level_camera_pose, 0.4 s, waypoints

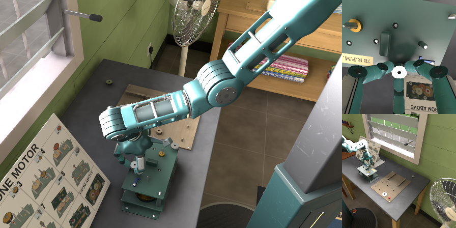R -38 796 590, 1 100 0, -59 1 -81, 23, tips 0 -19 152, 17 10 152, -17 10 152. Base. Camera 892, 6 70 71, 100 -9 0
R491699398501600500441501419023t500500500i500500500m500500500 B500500500

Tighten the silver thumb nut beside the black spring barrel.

R490699398501600500444501417028t500497500i503501500m498501500
